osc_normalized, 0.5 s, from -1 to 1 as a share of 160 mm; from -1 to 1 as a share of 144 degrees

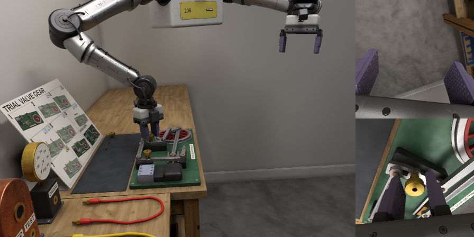R 261 -399 74, 1 0 -100, -5 100 0, 31. L 573 6 344, 2 -15 -99, -94 -35 3, 94. Base. Camera 1132 -890 450, -78 55 -31, 59 80 -6

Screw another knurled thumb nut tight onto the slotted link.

[-0.001, -0.001, -0.003, 0.000, -0.001, 0.444, 0.33, 0.000, 0.000, 0.000, 0.000, 0.000, 0.000, -1.00, 0.000, 0.000, 0.000]
